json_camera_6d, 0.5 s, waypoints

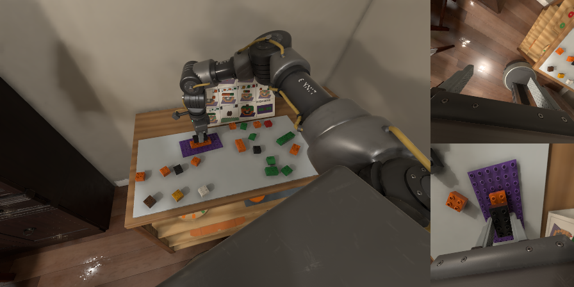R -69 -30 749, 0 64 77, -32 -73 61, 31. L -573 76 255, 0 64 77, 87 -38 32, 110. Base. Head -30 50. Camera 620, 0 -64 -77
{"right": {"position": [-0.069, -0.030, 0.749], "rotation": [-0.947, 0.248, -0.204, -0.321, -0.726, 0.608], "gripper": 0.031}, "left": {"position": [-0.573, 0.076, 0.255], "rotation": [-0.501, -0.663, 0.556, 0.865, -0.384, 0.322], "gripper": 0.110}, "base": [0.000, 0.000, 0.000], "head": [-0.524, 0.873]}

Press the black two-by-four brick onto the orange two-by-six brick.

{"right": {"position": [-0.069, -0.023, 0.759], "rotation": [-0.947, 0.248, -0.204, -0.321, -0.726, 0.608], "gripper": 0.000}, "left": {"position": [-0.573, 0.076, 0.255], "rotation": [-0.501, -0.663, 0.556, 0.865, -0.384, 0.322], "gripper": 0.110}, "base": [0.000, 0.000, 0.000], "head": [-0.523, 0.873]}
